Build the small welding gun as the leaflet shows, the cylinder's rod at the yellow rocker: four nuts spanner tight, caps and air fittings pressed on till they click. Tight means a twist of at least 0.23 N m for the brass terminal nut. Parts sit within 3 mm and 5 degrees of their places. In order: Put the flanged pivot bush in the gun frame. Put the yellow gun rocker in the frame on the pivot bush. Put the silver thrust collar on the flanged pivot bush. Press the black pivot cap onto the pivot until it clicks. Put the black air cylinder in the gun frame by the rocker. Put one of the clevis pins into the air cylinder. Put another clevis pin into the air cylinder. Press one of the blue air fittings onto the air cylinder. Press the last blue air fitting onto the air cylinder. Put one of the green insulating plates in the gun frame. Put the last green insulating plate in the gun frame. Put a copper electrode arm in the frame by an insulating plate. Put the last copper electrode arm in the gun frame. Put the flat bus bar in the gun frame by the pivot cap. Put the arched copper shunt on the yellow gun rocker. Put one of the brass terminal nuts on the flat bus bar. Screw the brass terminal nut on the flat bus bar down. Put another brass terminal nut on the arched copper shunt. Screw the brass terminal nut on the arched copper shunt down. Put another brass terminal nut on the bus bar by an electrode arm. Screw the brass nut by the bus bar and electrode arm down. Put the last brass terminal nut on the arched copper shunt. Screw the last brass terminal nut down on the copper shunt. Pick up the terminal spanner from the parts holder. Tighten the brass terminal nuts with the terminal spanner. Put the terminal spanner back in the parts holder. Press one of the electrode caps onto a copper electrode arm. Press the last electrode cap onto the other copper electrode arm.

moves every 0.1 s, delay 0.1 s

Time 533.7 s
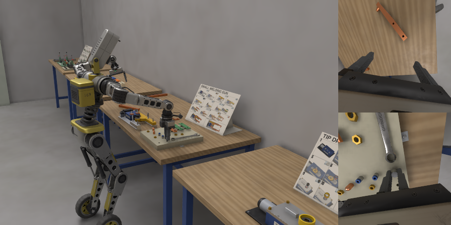C517 R497684720500600500546500411016e430611698 L393648948526597498403526501110e312613926

R497479509e497503499
R494478519
R490481533500499500500
R485486544
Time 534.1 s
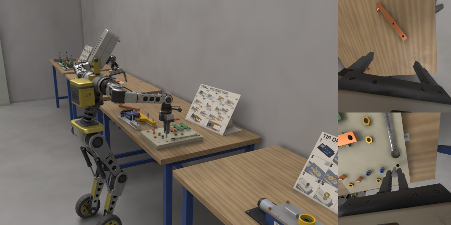C517 R496674726501600500546500411016e429611698 L393648948526597498403526501110e312613926

R484491549
R484494550
R484496550
R483496550e523509508
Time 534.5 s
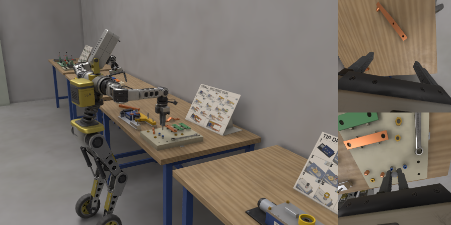C517 R487671750500600500547499412016e435611700 L393648948526597498403526501110e312613926

R483495550501499500500
R484495550
R484496550
R484496550
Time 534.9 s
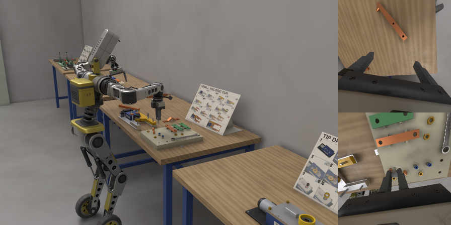C517 R481669770501600500548500412016e449615707 L393648948526597498403526501110e312613926

R483496550500499501500
R483496550
R482496549
R481495549
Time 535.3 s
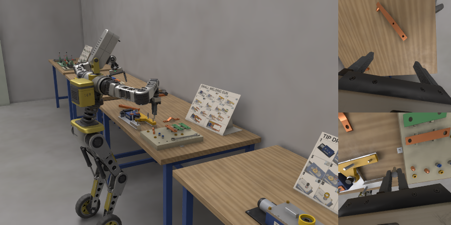C517 R473667792500600500549500413016e467620723 L393649948526597498403526501110e312613926

R479495548e532505550
R478495548
R477496548501499500500
R477497547
